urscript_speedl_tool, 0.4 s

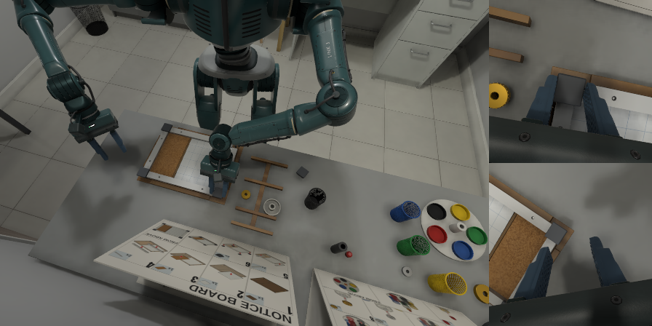R -394 623 353, 21 91 -36, -87 0 -50, 46. L -80 729 265, -12 90 -43, -96 1 27, 33. Base. Camera 775, 1 89 45, 100 -1 0

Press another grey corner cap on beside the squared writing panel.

speedl(in_tool([0.000, 0.000, 0.000, 0.00, 0.00, 0.00]), a=5) # right
rq_move(149) # right
speedl(in_tool([-0.011, 0.000, 0.018, 0.00, 0.00, 0.00]), a=5) # left
rq_move(253) # left
set_base([0.000, 0.000, 0.000])
